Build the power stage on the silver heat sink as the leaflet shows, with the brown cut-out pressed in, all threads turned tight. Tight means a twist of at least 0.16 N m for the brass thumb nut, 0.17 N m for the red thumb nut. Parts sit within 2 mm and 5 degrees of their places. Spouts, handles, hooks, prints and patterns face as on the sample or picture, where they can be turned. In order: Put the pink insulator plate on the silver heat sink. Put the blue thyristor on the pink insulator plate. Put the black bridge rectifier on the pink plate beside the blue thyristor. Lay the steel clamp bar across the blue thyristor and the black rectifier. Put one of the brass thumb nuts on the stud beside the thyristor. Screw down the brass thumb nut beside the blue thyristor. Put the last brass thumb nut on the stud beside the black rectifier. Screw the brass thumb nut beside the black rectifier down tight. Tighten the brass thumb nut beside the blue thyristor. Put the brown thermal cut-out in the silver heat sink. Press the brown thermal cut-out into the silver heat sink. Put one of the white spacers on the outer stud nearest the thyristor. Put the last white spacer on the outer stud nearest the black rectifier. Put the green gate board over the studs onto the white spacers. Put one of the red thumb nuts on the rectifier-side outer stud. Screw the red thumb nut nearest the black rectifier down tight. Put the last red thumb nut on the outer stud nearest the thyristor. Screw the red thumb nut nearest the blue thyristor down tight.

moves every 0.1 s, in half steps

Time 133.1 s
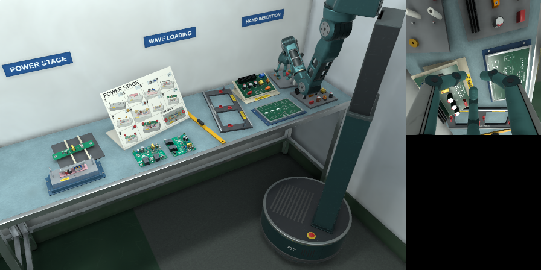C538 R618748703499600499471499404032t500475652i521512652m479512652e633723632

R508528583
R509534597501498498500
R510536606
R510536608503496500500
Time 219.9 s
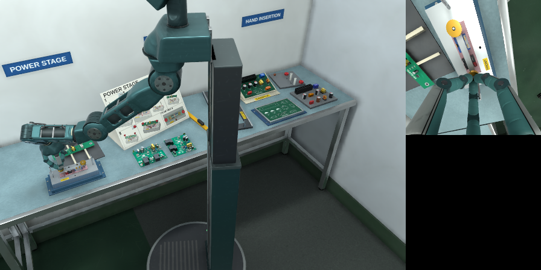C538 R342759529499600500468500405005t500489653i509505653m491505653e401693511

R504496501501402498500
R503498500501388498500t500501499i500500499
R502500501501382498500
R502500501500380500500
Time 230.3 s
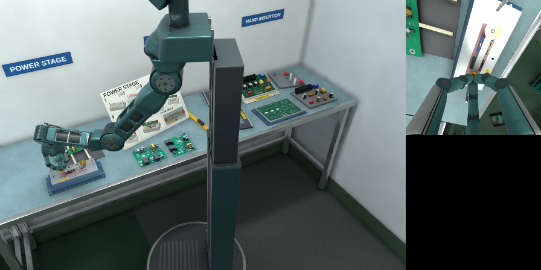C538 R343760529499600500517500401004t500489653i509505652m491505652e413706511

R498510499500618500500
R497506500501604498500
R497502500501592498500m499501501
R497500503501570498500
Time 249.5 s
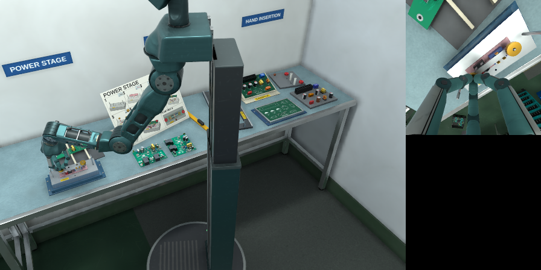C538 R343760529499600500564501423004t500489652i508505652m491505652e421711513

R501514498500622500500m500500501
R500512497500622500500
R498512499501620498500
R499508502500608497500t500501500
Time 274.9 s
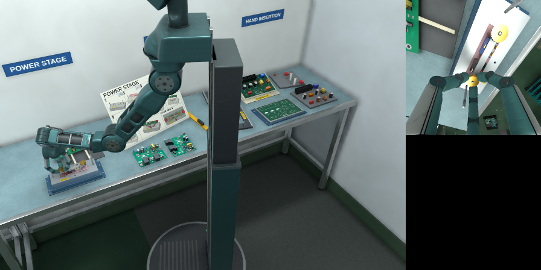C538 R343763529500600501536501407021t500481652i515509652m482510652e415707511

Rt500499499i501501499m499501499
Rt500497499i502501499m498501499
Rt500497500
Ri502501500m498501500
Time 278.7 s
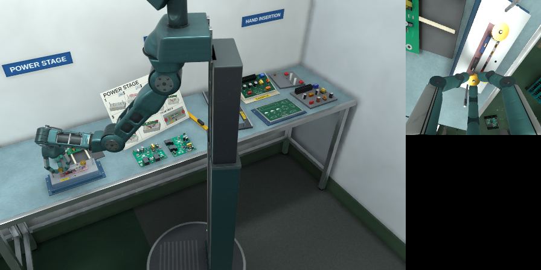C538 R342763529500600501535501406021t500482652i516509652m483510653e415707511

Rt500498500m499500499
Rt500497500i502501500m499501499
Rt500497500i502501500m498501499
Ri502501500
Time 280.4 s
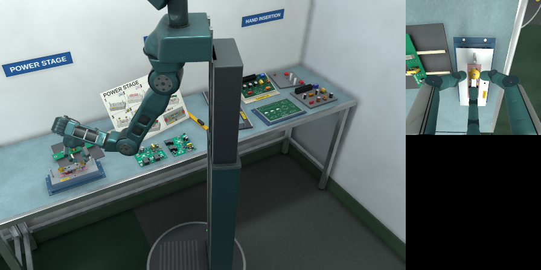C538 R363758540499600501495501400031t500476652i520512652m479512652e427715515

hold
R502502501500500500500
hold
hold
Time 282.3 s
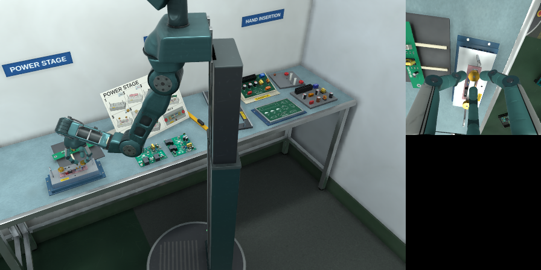C538 R364759540500600501513501401031t500476652i520512652m479512652e430717514

R501500498499466502500
R501500498497466500500
R500500500500470500500
R500504500500478500500
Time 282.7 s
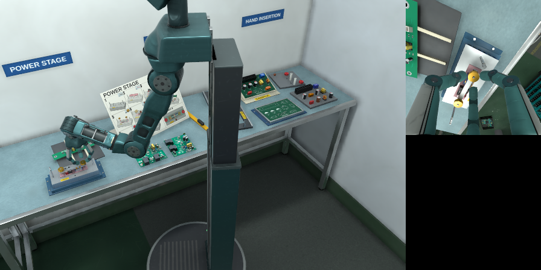C538 R364759540500600500540500408031t500476652i520512652m479512652e434718515

R501508498500486500500
R500512500
R500514500
R500510500
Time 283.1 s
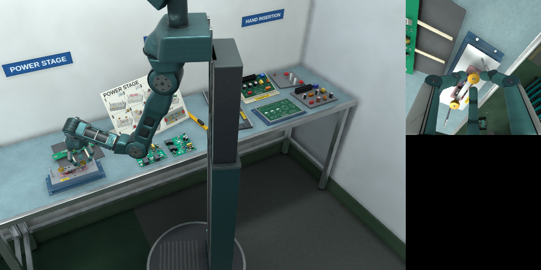C538 R364762539500600500546500411031t500476652i520512652m479512652e436719515

hold
hold
Rt500502500i498499500m501499500
Rt500504500i497498500m506496500
Rt500504500i497498500m508496500
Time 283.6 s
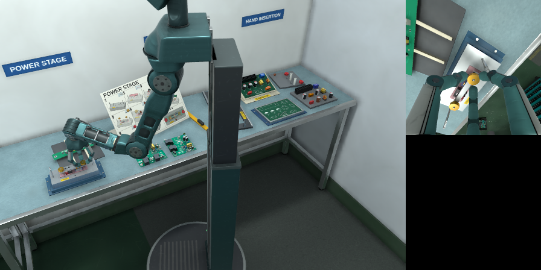C538 R364762539500600500546500411025t500479652i518511652m482510652e436719515

Rt500504500i496498500m504498500
Rt500504500i496498500m503498500
Rt500504500i501500500m499500500
Rt500508496i489494494m512493494
Rt500517490i477487485m524486484
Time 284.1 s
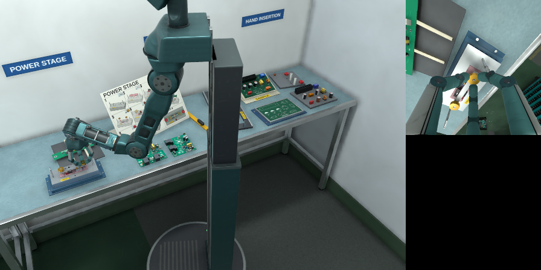C538 R364762539500600500546500411018t500483652i515509651m486508652e436719515

R500500500500504500500t500523486i471483479m530483478
R500502500500532500500t500517491i477487485m524487484
R500504500498562499500t500512493i479488486m521488485
R500504500498576499500t500513493i478487486m522487485
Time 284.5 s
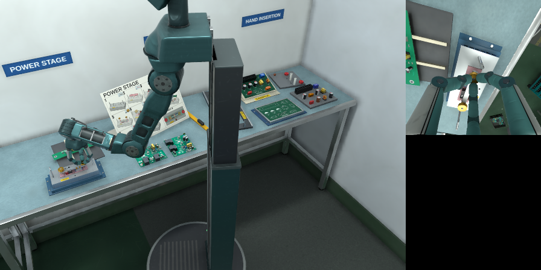C538 R364761539500600499517500402011t500488649i513508650m489507651e432717515

R500504500501578498500t500513492i477487484m523487483
R501504498501580498500t500514492i476486484m524486483
R501504498500574500500t500515491i475486483m524486482
R501504498498546499500t500516491i475485482m525485481
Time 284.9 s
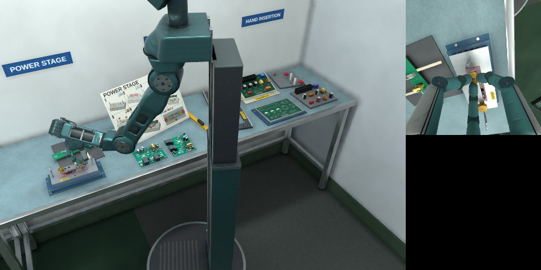C538 R364761540499600500465500406011t500488649i513508651m489507651e424713515

R501504498498518499500t500516490i474485481m526485480
hold
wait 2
Rt500510494i481489487m519489487
Rt500498500i495497497m504498497
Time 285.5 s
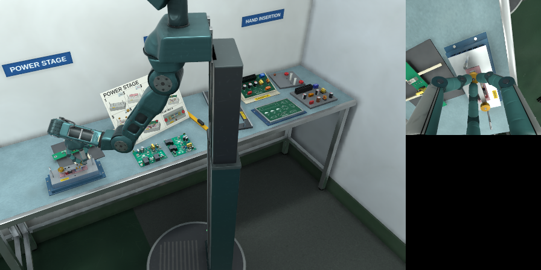C538 R364761540499600500462500408011t500488649i513508651m489507651e422712516

R501504498t500489503i506503501m492505501
Rt500487504i508505502m490506502
Rt500486504i509505503m489506503
Ri504503501m495503501
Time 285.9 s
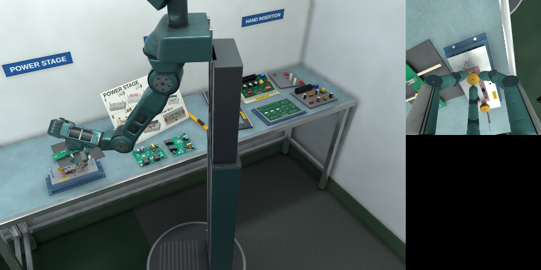C538 R364762539500600500462500408033t500474653i521512652m479512652e422712516

Rt500499500m499501500
R500500500500492500500t500502500
R500498500500452500500t500503500
R500496500500408500500
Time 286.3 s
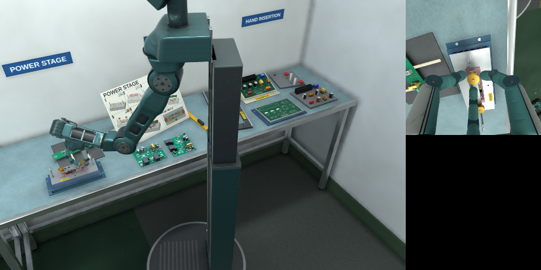C538 R364762539500600499485499401032t500476653i521512652m479512652e424713515

R501498498500386500500
R502502501502392501500
R502502501502432501500
hold
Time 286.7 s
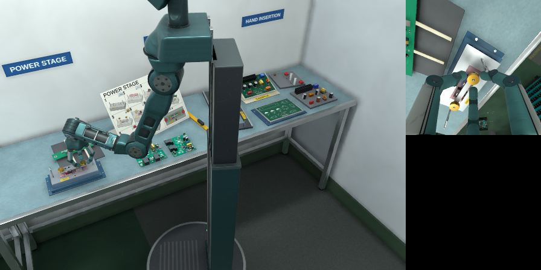C538 R364762539500600500546500411032t500476653i521512652m479512652e435719515

R499502502500496500500
hold
R500500500
hold
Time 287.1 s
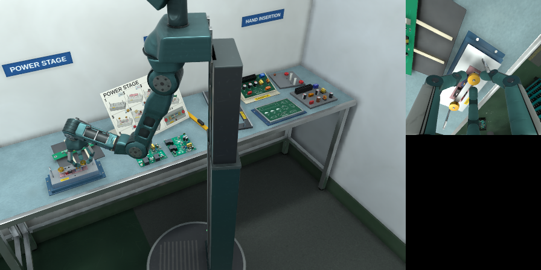C538 R364762539500600500546500411032t500476653i521512652m479512652e436719515

hold
Rt500506499i496498500m504497500
Rt500506499i492495500m508495500
Rt500505500i496498500m504498500
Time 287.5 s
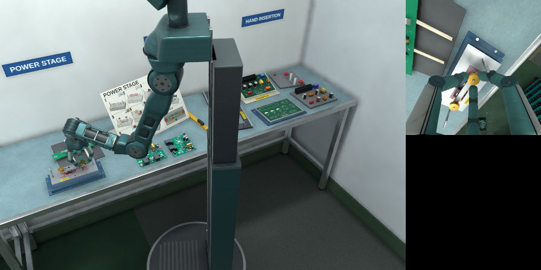C538 R364762539500600500546500411024t500481652i518510652m482510652e436719515

Rt500504500i496498500m504498500
Rt500504498i494496497m506497497
Rt500512494i482490490m518490490
Rt500516491i478487486m522488486
Rt500513493i481489488m518490489
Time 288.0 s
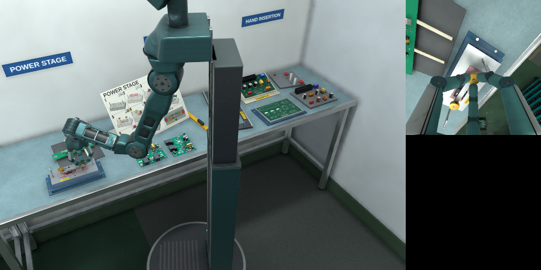C538 R364761539500600500546500411011t500488649i513507651m488507650e435719515

R500502500500518500500t500507497i487492493m511494494
R500506500500548500500t500504498m510494494
R500506500500570500500i488493493m511494493
R500506500500578500500t500506497i487492492m512493493
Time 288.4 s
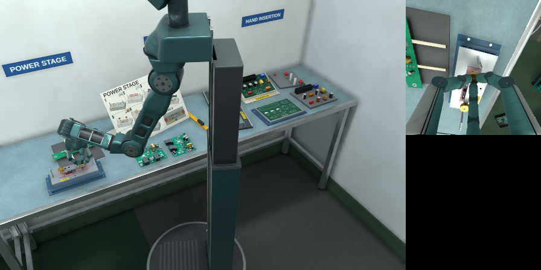C538 R364761539499600500511500401011t500488649i513507651m488507650e431717514

R501506498498580499500i486492492m513492492
R501506498498580499500t500507496i485491491m514492491
R500504500500562497500t500508495i484491490m515491490
R501504498501532498500t500509495i483490489m516491489
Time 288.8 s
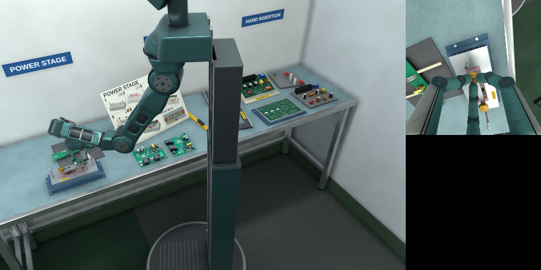C538 R364761540500600500463500407011t500488649i513507651m488507650e423712515

Rt500510495i482489489m517490489
Ri481489488m518490488
Rt500511494i480488487m519489487
Rt500509495i482490489m517490489
Rt500501499i492495495m507496495
Rt500492502i503502500m495503500
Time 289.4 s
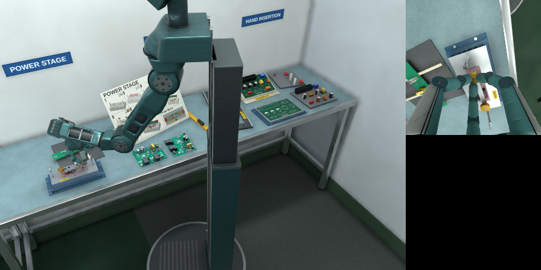C538 R364761539500600500462500408011t500488649i513507650m488507650e422712515

Rt500488503i508504502m491505502
Rt500487504i509505503m490506503
Rt500489503m494503502
R500500500499474502500t500497501i502501501
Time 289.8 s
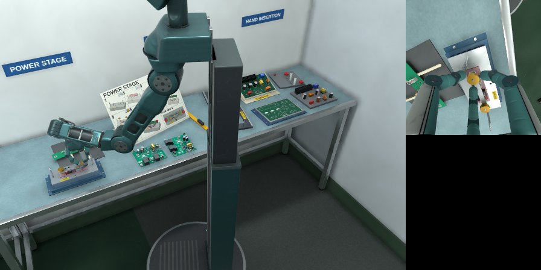C538 R364762539500600500463500407033t500474653i521512653m479512652e422712515

R500498500497428500500t500501500
R500498500500394500500
R502500501502384501500
R502502501502410501500
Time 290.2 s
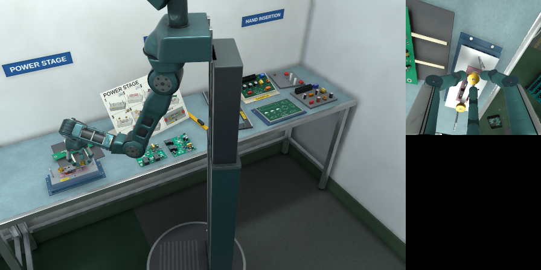C538 R364762539500600499528499404032t500475653i521512653m479512652e433718515

R502502501502456501500
hold
hold
hold
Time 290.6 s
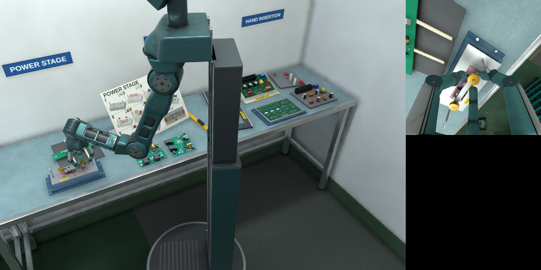C538 R364762539500600500546500411032t500476653i521512653m479512652e436719515

Rt500506499i495497499m504498500
hold
Rt500505500i495497500m504498500
Rt500504500i496498500m504498500
Rt500499500i500500499m504498500
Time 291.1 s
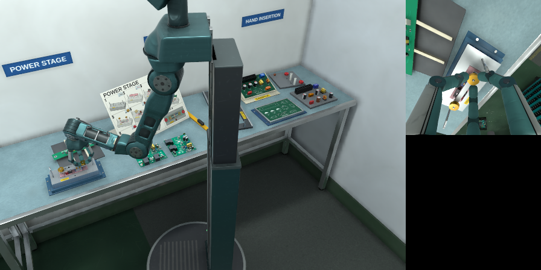C538 R364762539500600500546500411022t500481652i516509653m483510652e436719515

Rt500504498i493496497m506497497
Rt500514493i481489489m517490489
Rt500519491i477486486m522487486
R500500500500518500500t500516492m520489488
R500502500498548499500t500509495i484491490m512493493
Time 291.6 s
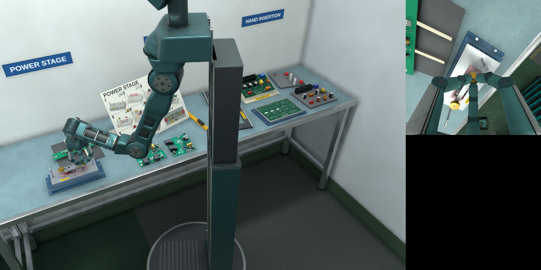C538 R364761539499600500541500409010t500488650i512507651m488507650e435719515

R500506500498570499500i486492492m512493493
R500506500500578500500t500507496i485492491m513492492
R500506500501580498500t500508496i484491490m514492491
R500506500500580497500t500509496i483490490m515491491
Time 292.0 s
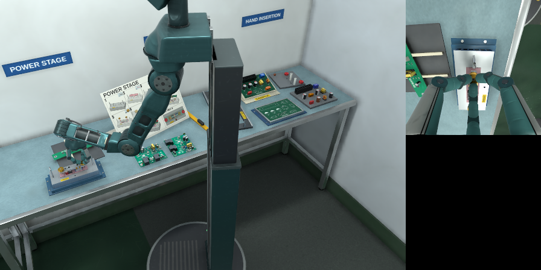C538 R364761539499600500489500401010t500488649i512507651m488507650e427715515

R500506500500562497500t500510495i482490489m516491490
R500506500500532500500t500511494i481489488m517490489
R500506500500510500500i481489487m518490488
Rt500512493i480488486m519489487
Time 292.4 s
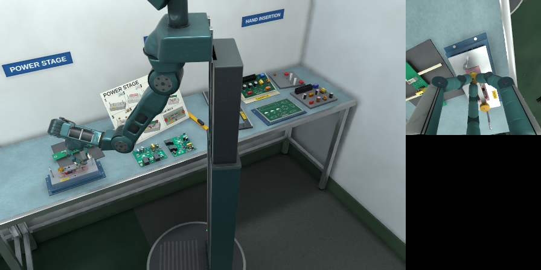C538 R364761539499600500462500408010t500488650i512507651m488507650e422712515

Rt500513492i479488485m520489486
Rt500511494i481489487m518490488
Rt500502498i491495494m508496495
Rt500492502i504502500m496502500
Rt500489503i508505502m492505502
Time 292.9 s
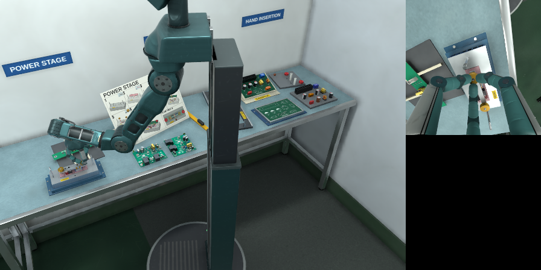C538 R364762539500600500462500408011t500487649i512507650m488507650e422712516

R500504500t500487504i510506503m490506503
Rt500487504i509505502m493504502
Rt500495502i503502501m498501501
Rt500501500
